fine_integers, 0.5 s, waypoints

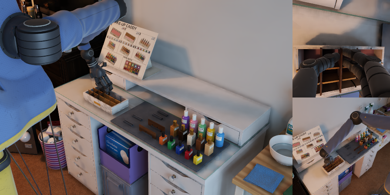R 786 112 67, 19 -30 -93, -21 -94 26, 3, tips 0 -15 176, 15 11 177, -15 11 178. Base. Camera -639 -1132 1136, 71 48 -51, 55 -83 -1
78561,11222,6745,28211,-2582,3174,316,0,-1461,17633,1517,1097,17668,-1517,1114,17785,0,0,0

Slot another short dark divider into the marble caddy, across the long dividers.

78512,11198,7120,28240,-2587,3158,1529,0,-1864,17637,1517,2150,17889,-1517,1668,17789,1,-2,-2
